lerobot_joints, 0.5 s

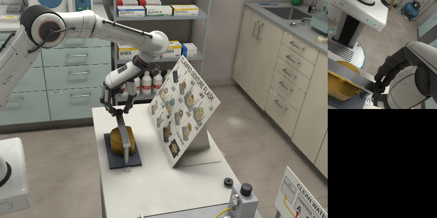R joints -14 38 75 -27 125 161, 551 163 130, 0 1 -100, -97 23 0, 26, tips 21 42 176, 34 90 179, 8 90 178, -14 61 79, -31 59 72. Torso joints 522. Base. Camera 225 -909 824, 37 77 -52, 91 -40 6
{"j1.pos": -13.6, "j2.pos": 37.8, "j3.pos": 75.2, "j4.pos": -27.2, "j5.pos": 124.5, "j6.pos": 160.9, "grip.pos": 19, "thumb_x.pos": 21.0, "thumb_y.pos": 42.4, "thumb_z.pos": 176.2, "index_x.pos": 34.2, "index_y.pos": 89.6, "index_z.pos": 178.6, "middle_x.pos": 8.1, "middle_y.pos": 89.5, "middle_z.pos": 178.1, "ring_x.pos": -14.1, "ring_y.pos": 61.4, "ring_z.pos": 78.9, "little_x.pos": -31.0, "little_y.pos": 59.4, "little_z.pos": 71.7, "t1.pos": 522.1, "forward.pos": 0.0, "left.pos": 0.0, "turn_left.pos": 0.0}

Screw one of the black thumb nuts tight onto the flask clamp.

{"j1.pos": -23.3, "j2.pos": 38.0, "j3.pos": 75.1, "j4.pos": -52.8, "j5.pos": 129.8, "j6.pos": 123.2, "grip.pos": 27, "thumb_x.pos": 21.0, "thumb_y.pos": 37.9, "thumb_z.pos": 176.1, "index_x.pos": 33.2, "index_y.pos": 95.3, "index_z.pos": 177.7, "middle_x.pos": 9.2, "middle_y.pos": 95.6, "middle_z.pos": 177.7, "ring_x.pos": -13.9, "ring_y.pos": 58.0, "ring_z.pos": 88.4, "little_x.pos": -30.0, "little_y.pos": 55.4, "little_z.pos": 80.9, "t1.pos": 522.1, "forward.pos": 0.0, "left.pos": 0.1, "turn_left.pos": 0.0}
